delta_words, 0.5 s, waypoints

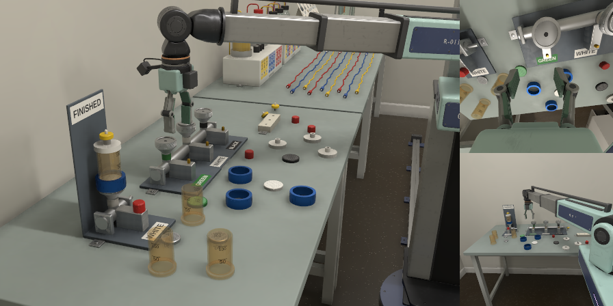R -121 398 1152, 0 100 1, 47 0 88, 60. Base. Camera 560, 0 38 93, 100 0 0

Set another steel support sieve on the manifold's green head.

R left 1 down 4 near 214 ccw 6 B500500500
